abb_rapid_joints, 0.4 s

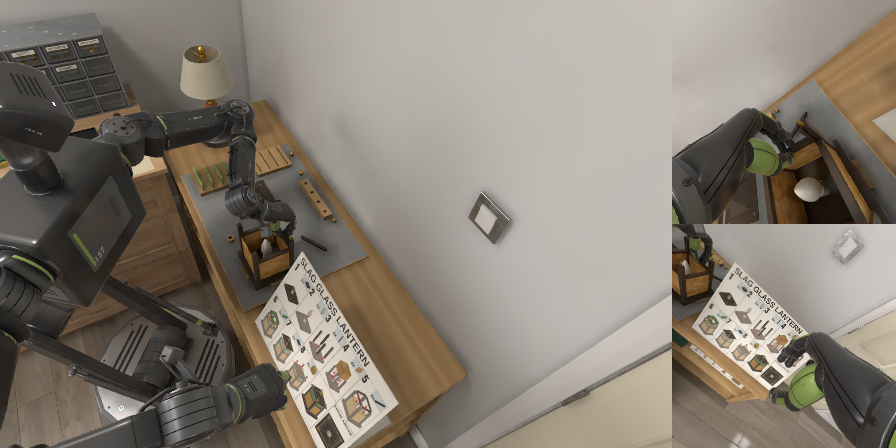R joints 113 60 -103 91 -65 62 159, 523 -261 343, 0 1 -100, 65 76 1, 41, tips 15 19 124, 24 75 126, 6 75 125, -10 41 66, -22 39 59. L joints 71 53 -89 126 39 -103 113, 427 248 144, 0 2 -100, -74 -67 -1, 5, tips 15 -37 124, 25 -57 126, 7 -57 126, -10 -41 57, -21 -38 54. Torso joints 434. Base. Camera 636 -458 1130, -5 62 -78, 98 18 8
T_ROB_R: MoveAbsJ [113.0,59.5,-102.5,90.8,-65.2,62.1,158.7], vmax, fine, tool0;
T_ROB_R: g_MoveTo 41.0;
T_ROB_R: Set_thumb [15.0,18.7,124.3];
T_ROB_R: Set_index [24.1,74.7,125.6];
T_ROB_R: Set_middle [6.2,74.8,125.1];
T_ROB_R: Set_ring [-9.8,40.7,65.5];
T_ROB_R: Set_little [-21.7,39.2,59.2];
T_ROB_L: MoveAbsJ [71.4,52.7,-88.7,125.7,39.1,-102.7,113.0], vmax, fine, tool0;
T_ROB_L: g_MoveTo 4.6;
T_ROB_L: Set_thumb [14.9,-37.5,124.3];
T_ROB_L: Set_index [24.5,-56.7,125.6];
T_ROB_L: Set_middle [7.1,-57.5,125.6];
T_ROB_L: Set_ring [-9.9,-41.3,56.9];
T_ROB_L: Set_little [-20.8,-37.9,54.0];
Set_torso [434.3];
Set_base [0.0,0.0,0.0];

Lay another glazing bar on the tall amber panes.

T_ROB_R: g_MoveTo 41.4;
T_ROB_R: Set_thumb [14.5,18.9,124.3];
T_ROB_R: Set_index [24.2,75.4,125.6];
T_ROB_R: Set_ring [-9.8,40.7,65.6];
T_ROB_R: Set_little [-21.1,39.3,58.4];
T_ROB_L: MoveAbsJ [71.4,52.6,-88.7,125.8,39.0,-102.8,113.1], vmax, fine, tool0;
T_ROB_L: g_MoveTo 16.5;
T_ROB_L: Set_thumb [14.5,-30.2,123.8];
T_ROB_L: Set_index [24.7,-63.4,124.9];
T_ROB_L: Set_middle [7.1,-64.2,125.0];
T_ROB_L: Set_ring [-9.9,-40.3,58.9];
T_ROB_L: Set_little [-20.1,-37.8,54.4];
